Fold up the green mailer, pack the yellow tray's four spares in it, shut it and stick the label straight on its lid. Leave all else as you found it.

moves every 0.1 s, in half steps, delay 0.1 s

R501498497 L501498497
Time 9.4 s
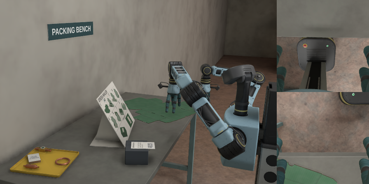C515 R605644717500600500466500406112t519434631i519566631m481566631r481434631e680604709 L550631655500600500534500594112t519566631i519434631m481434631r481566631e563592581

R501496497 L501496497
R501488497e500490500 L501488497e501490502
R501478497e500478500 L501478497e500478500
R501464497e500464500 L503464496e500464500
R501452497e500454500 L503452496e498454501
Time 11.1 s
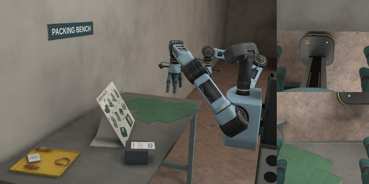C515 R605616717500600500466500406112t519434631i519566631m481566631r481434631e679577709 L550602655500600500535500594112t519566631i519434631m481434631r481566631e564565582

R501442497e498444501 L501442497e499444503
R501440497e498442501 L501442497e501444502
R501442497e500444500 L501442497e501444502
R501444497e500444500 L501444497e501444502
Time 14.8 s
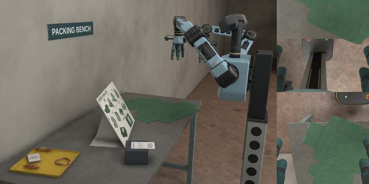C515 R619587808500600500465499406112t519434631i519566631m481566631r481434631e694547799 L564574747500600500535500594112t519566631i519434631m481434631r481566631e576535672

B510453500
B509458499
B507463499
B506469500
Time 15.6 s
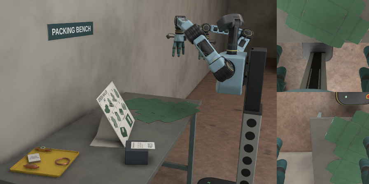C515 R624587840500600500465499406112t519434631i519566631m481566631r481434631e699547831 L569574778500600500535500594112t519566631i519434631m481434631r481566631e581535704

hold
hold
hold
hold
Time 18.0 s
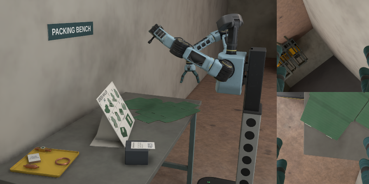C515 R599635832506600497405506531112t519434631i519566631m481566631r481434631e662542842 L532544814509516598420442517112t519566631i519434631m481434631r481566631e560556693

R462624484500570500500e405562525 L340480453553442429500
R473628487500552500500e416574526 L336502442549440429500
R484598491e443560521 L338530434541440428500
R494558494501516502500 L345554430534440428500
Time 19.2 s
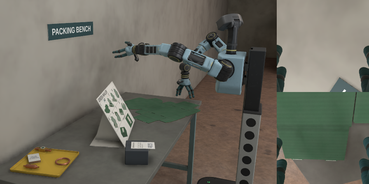C515 R591662829505600495430507571112t519434631i519566631m481566631r481434631e643555848 L469573788428513568444548432112t519566631i519434631m481434631r481566631e557559691

L503670437489464424500e486540499
L524676442486468422500
L543676444486470422500
L554668444486472422500
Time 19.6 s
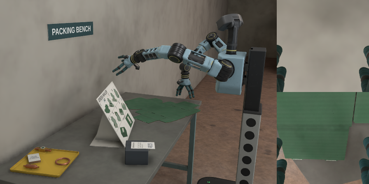C515 R591662829505600495429507571112t519434631i519566631m481566631r481434631e643555848 L466600778427545551482560422112t519566631i519434631m481434631r481566631e557562692

L569660443484470423500
L580654442482468423500e490546507
L592646438479466425500e494540510
L600638436476464424500e498542513
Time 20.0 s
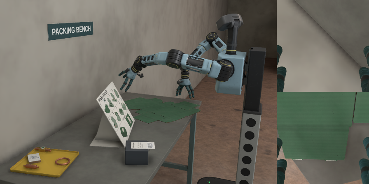C515 R591662829505600495429507571112t519434631i519566631m481566631r481434631e644555848 L476627769445576536519553417112t519566631i519434631m481434631r481566631e554570691

L611628432472462426500e495544516
L618618429468460426500e499544516
L627606424463458429500e499544519
L626592422460458433500e500544518
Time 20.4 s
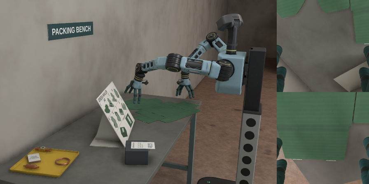C515 R591662829505600495429507571112t519434631i519566631m481566631r481434631e643555848 L493649759475596516552527419112t519566631i519434631m481434631r481566631e553576692

L595562441468468452500e502534517
L556532464
hold
hold
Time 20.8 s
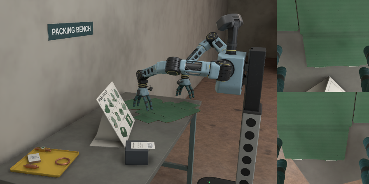C515 R591662829505600496429507571112t519434631i519566631m481566631r481434631e644555848 L510661749503600497570496429112t519566631i519434631m481434631r481566631e553581693

hold
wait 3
R501498497 L503498496
R503496496
L502498495
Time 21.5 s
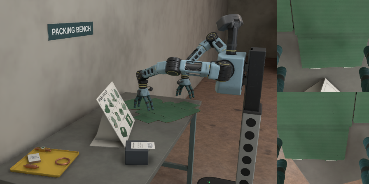C515 R591662829505600495429507571112t519434631i519566631m481566631r481434631e644556848 L510662748505600495571493430112t519566631i519434631m481434631r481566631e553581694

hold
hold
hold
R501532497 L504530498
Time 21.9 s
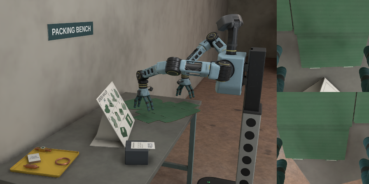C515 R592661829505600496429507571112t519434631i519566631m481566631r481434631e644555848 L510661748505600495571493430112t519566631i519434631m481434631r481566631e553581693

R501562497498498501500 L504560498502500499500
R501578497 L505578497
R500572496 L505574497
R502552495 L505554497500500500500
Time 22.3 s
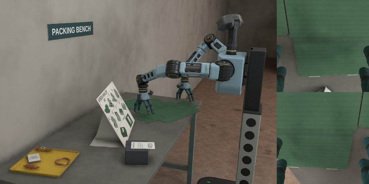C515 R591670829505600495429507570112t519434631i519566631m481566631r481434631e640559848 L511670748505600496571493430112t519566631i519434631m481434631r481566631e553586695

R503534494 L507534496
R503518494 L507518496
R503508494 L506508494
R505502493500498500500 L514502488500496500500
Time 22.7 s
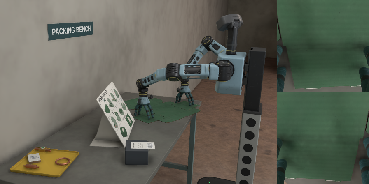C515 R591676828505600495429507570112t519434631i519566631m481566631r481434631e636562848 L511676748505600495571493430112t519566631i519434631m481434631r481566631e554590696

R507502492500494500500 L527502479500494500500
R511500490499490498500 L543500466500490500500
R513500486499486498500i500498501 L558500456499486498500m500502501
R517500484499482498500m500497501 L576500442499482498500i500503501
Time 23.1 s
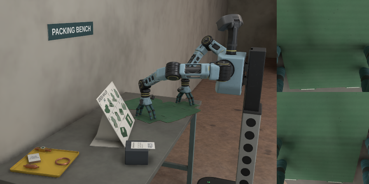C515 R592676828505600495427507568112t519434631i519568630m481568630r481434631e636562847 L515676745505600496573494432112t519566631i519432630m481432630r481566631e553588692

R520500483500478500500i500496501 L588500431499478498500e492474412
R522500482500476500500i500495502 L597500426499476498500m500503501e498480402
R522500482499474498500m500496502 L600498424501476497500i500504502e503490399
R521500480499474498500i500496502e505504504 L603500425501476497500m500503501e509500401
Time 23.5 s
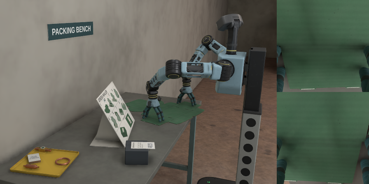C515 R595676825505600496420506559112t519434631i519567630m481567630r481434631e636561847 L529676734505600496581494441112t519566631i519433630m481433631r481566631e551582677

R519500481499474498500i500496502m500496502e512512510 L604498427498476496500m500503501e511502406
R520500478499474498500e509514509 L607500428498474496500
R517500477499474498500i500496502 L606500431498474496500e522510414
R517500477499476498500 L600500436498476496500i500503501e523514424
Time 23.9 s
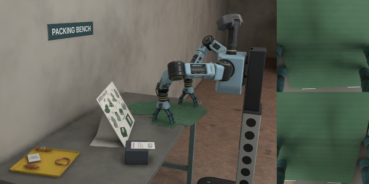C515 R598676823505600497412506548112t519434631i519567631m481566631r481434631e637562848 L545676723505600497588494453112t519566631i519434631m481434631r481566631e553581662

R516500478499478498500i500496501 L588500444499480498500i500503501
R512500480499482498500i500495501m500497501 L568500457499484498500
L549500469499488498500e514514463
R504500491499492498500 L529500482
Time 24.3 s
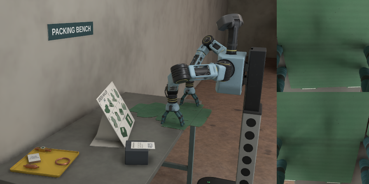C515 R600676820506600498407506537112t519434631i519565631m481566631r481434631e637562848 L558676715506600498593494463112t519566631i519435631m481435631r481566631e557583650

R504496495 L514496493
R501476497i500498501 L504476498i500502500e504504486
R496454500i500499501m500498500 L496454500m500501500
R496440500i500501500m500500499 L496440500i500499500m500499500
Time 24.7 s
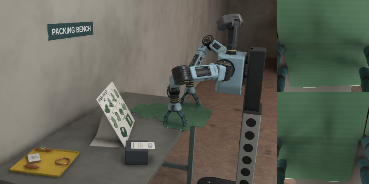C515 R600674819506600498407507535112t519434631i519563632m481564632r481434631e637561848 L560674714506600498593493465112t519566631i519436632m481435631r481566631e559584647

R498440501i500503499m500502499 L497440499
R500456500 L500456500
Rm500502500
hold
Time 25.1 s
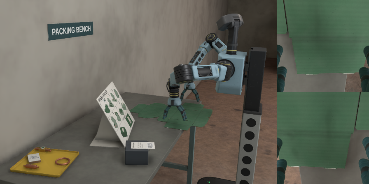C515 R599666819506600497407507535112t519434631i519565631m481565631r481434631e642557848 L560666714506600498593493465112t519566631i519435632m481434631r481566631e560582644

hold
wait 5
L503500501
hold
hold
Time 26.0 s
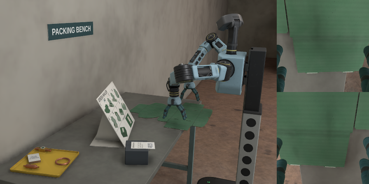C515 R599665819507600497407507535112t519434631i519566631m481566631r481434631e643557848 L560665714507600498593493465112t519566631i519435632m481434631r481566631e560582644

hold
hold
B496500500
B485500500
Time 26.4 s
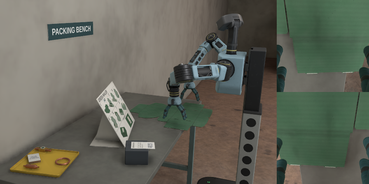C515 R599665819507600497407507535112t519434631i519566631m481566631r481434631e643557848 L560665714507600498593493465112t519566631i519435632m481434631r481566631e560582644

B470501500
B455501501
B446501501
B442501501
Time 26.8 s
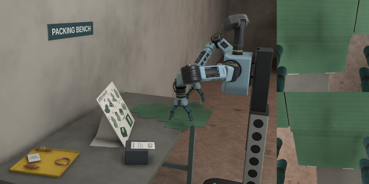C515 R612665814507600497407507535112t519434631i519566631m481566631r481434631e654557844 L573665709507600498593493465112t519566631i519435632m481434631r481566631e571582639

L498500501 B445502501
B452501501
B465501500
B481500500
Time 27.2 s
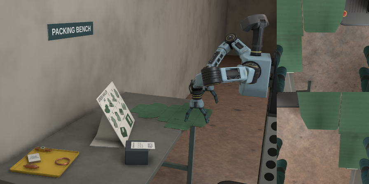C515 R633665805506600498406507535112t519434631i519566631m481566631r481434631e674557835 L594665700506600498594493465112t519566631i519435632m481434631r481566631e592582631

hold
hold
hold
hold
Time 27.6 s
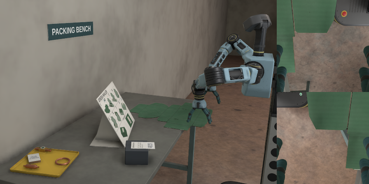C515 R635665805507600497406507535112t519434631i519566631m481566631r481434631e679557834 L596665699507600498594493465112t519566631i519435632m481434631r481566631e597582629

hold
hold
hold
hold
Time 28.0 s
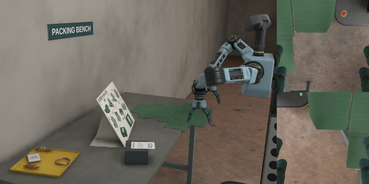C515 R635665804507600497406507535112t519434631i519566631m481566631r481434631e679557834 L596665699507600498594493465112t519566631i519435632m481434631r481566631e597582629

hold
R504496507501502502500
R506486524504506503500
R510476549507510505500e556504516
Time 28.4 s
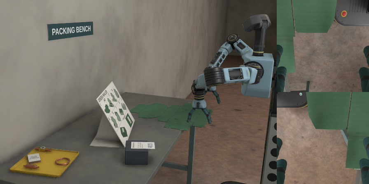C515 R635665805506600498407507535112t519434631i519566631m481566631r481434631e679557834 L596665699507600498594493465112t519566631i519435632m481434631r481566631e597582629

R515466571509516509500e589514523
R523462583509520513500e619532528
R528462578508522516500e634556527
R525468559505520518500e636586523
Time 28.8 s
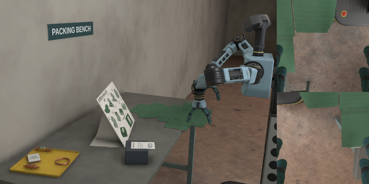C515 R637660816501600501410500543112t519434631i519566631m481566631r481434631e692558837 L596665699507600498594493465112t519566631i519435632m481434631r481566631e597582629

R513478529499516519500e619618516
R493488495494510519500e594642511
R471492463491500521500
R454490438492492523500e521672493
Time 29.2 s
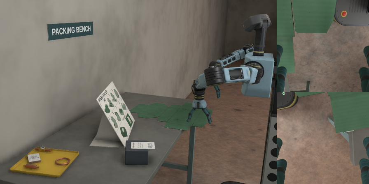C515 R638656821491600500414492551112t519434631i519566631m481566631r481434631e712574840 L596665699507600498594493465112t519566631i519435632m481434631r481566631e597582629

R440482425492484523500e491648491
R437478420495480521500e462624488
R443476426498480517500e451594489
R457480444498486513500
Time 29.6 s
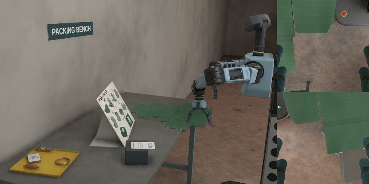C515 R629654810479598495412484545112t519434631i519566631m481566631r481434631e714598839 L596665699507600498594493465112t519566631i519435632m481434631r481566631e597582629

R475486466499492507500
hold
R499496494499498503500
hold
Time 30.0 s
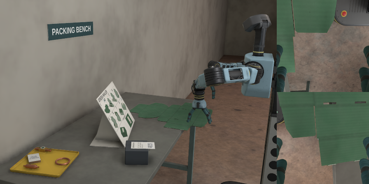C515 R625652805476597493411481540112t519434631i519566631m481566631r481434631e708606838 L596665699507600498594493465112t519566631i519435632m481434631r481566631e597582629

hold
hold
hold
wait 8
R460512485502500495500 L512504519502500508500t500498500i500502500m500502500r500498500
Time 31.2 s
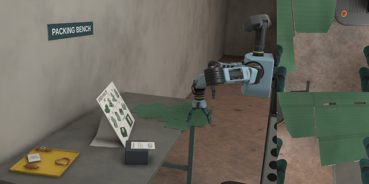C515 R625652805475597493411480540112t519434631i519566631m481566631r481434631e709606838 L596665699507600498594493465112t519566631i519435632m481434631r481566631e597582629

R421526470504500491500 L524508537507500517500t500488500i500511500m500512500r500488500
R385536454506498486500 L532512553509500522500t500488500i500511499r500488500
R370540447508496485500 L535514558510502524500t500489500i500510499m500510499r500489500
R368540443508496485500 L536514560511502526500t500489499i500509499m500510499r500489499
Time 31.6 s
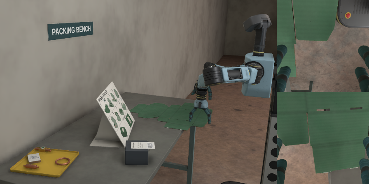C515 R616655802479598494410484540112t519434631i519566631m481566631r481434631e696618834 L599666704500600500594500465097t519556631i519443632m481443632r481557632e595582633

R370538442508496485500 L539514561511502526500t500489497i500511499m500511499r500489499
R371538444508496485500 L539514561511500526500t500488490i500512494m500512493r500489493e475514577
R369540445509496486500 L539512561511500526500t500483483i500513488m500513487r500486486
R371542448509498486500 L539514561511500526500t500488488i500515487m500514487r500486487
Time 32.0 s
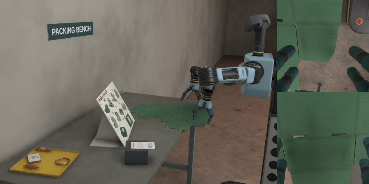C515 R595662793489599496408491538112t519434631i519566631m481566631r481434631e671625822 L604669713486599505592515465071t519542628i519455630m481456630r481544630e591585643

R378544449507498487500 L539514561511502526500t500497500i500511497m500510498r500490498
R404554460 L539514561511502526500t500499498i500503495m500503495r500497495
R436560473504498495500 L537514562512502527500t500498496i500502494m500503494r500497494
R467560486 L540514563511502526500i500500494m500501494r500499494
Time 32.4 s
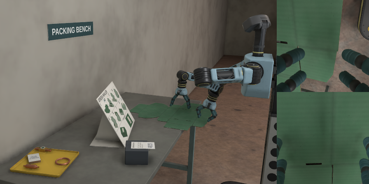C515 R576670786498600499407498537112t519434631i519566631m481566631r481434631e650622807 L609671723472595510589530466047t519532619i519469621m481468620r481531620e588589658

R486550494 L539512561511502526500t500500499i500500499m500500499r500500499e509530595
R496534497 L528508544t500492496i500511496m500511496r500489496e511522569
L516504526506500511500t500500499i500501500m500500499r500500499
Lt500497499i500505498m500505498r500495498
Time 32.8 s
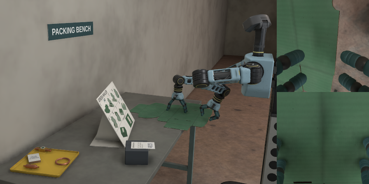C515 R571676784499600500407499536112t518433631i519566631m481566631r481433631e646621801 L614673733459590515584543467041t519528613i519471615m481471615r481528615e589594672

Lt500503501i500497498m500497499r500504499
Rt500502501r500502501 Li500498498
Ri500501500
Lr500501500
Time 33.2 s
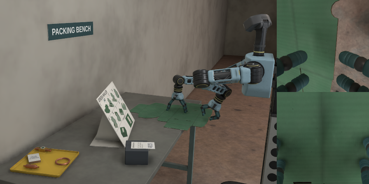C515 R571676784499600500407499536112t518432630i519566631m481566631r481432630e646621800 L615673734458589516583545468039t519527613i519473613m481473613r481528613e590595674

Rt500503501r500503501 Lt500501500
Rm500500499
Rt501503501 L497500499
Rt501504502r500503502
Ri500501499r500504502
L498500501
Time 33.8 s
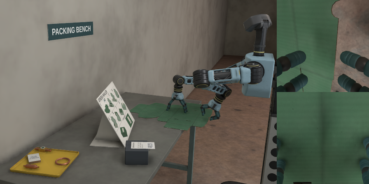C515 R571676784499600500407499536112t519433630i519566631m481566630r481433630e646621800 L615673734458589516583545468041t519529613i519472613m481471613r481529613e590595674

Rm500500501
hold
Rt500505502r500505502
L498514501502500504500
L496538502505500509500
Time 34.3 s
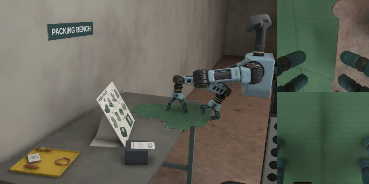C515 R571676784499600500407499536112t519433631i519566631m481566631r481433631e646621800 L615673734458589516583545468041t519529613i519472613m481471613r481529613e590595674

Rr500505502 L495552503504502512500
L496552502
L487538505
Ri500500501 L472522510e500500500
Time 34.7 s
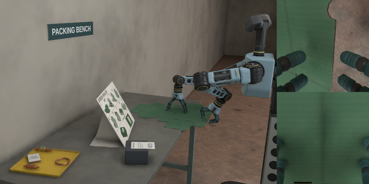C515 R571676784499600500407499536112t518433631i519566631m481567631r481433631e646621800 L614680735454587518581550468041t519529613i519472613m481471613r481529613e591599676

Rt501505502 L460508514e495484496
Rm500499501 L462494513e494480492
Rr500506502 L472484510499500494500
L483474507494500485500
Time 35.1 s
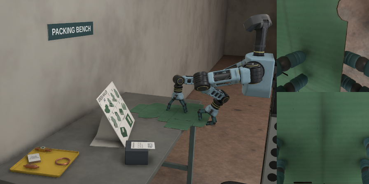C515 R571676784499600500407499536112t519433631i519566631m481567631r481433631e646621800 L609682736453586518580550468041t519529613i519472613m481471613r481529613e591598676

L485466506490500476500
Rt500505501m500498500 L483460507486500465500
L477458508484498457500
L468454512482498453500
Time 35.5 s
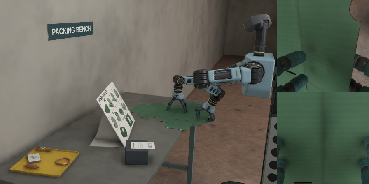C515 R571676784499600500407499536112t519434631i519567631m481567631r481434631e646621800 L607678737462592514585540466041t519529613i519472613m481471613r481529613e589594672

Ri500499500 L457454518481500451500
Rt500505502 L447454524482500449500
Rm500497501r500505503 L438460528486500456500t500499499e499484503
Ri500498500 L428466531490500469500r500498499
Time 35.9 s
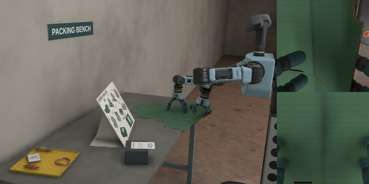C515 R571676784499600500407499536112t519434631i519567631m481567631r481434631e646621800 L602671739486599504592514463041t519529613i519472613m481471613r481530614e588590668

L423480534
Rt500504502 L421494535r500498498
Ri500498501r500506502 L428508531
L437518526
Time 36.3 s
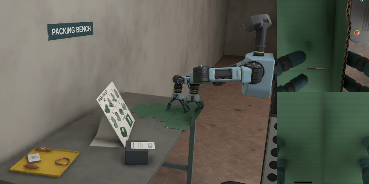C515 R571676784500600500407500536112t519434631i519567630m481567631r481433632e646621800 L591668743500600500593500463041t519529613i519472613m481471613r481529613e589589671

L451522519
Rm500497502 L466520513t500499499
Rt501505502 L487504505
L511484494
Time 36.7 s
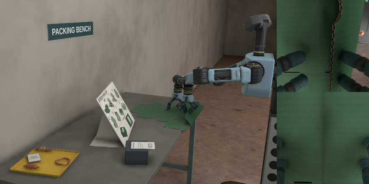C515 R571676784500600500407500536112t518434631i519567631m481567631r481434631e646621800 L583670747500600500593499463041t519529613i519472613m481471613r481529613e589592675

L522474491
Ri500497501m500496501r500506501
L509488495
L504496498
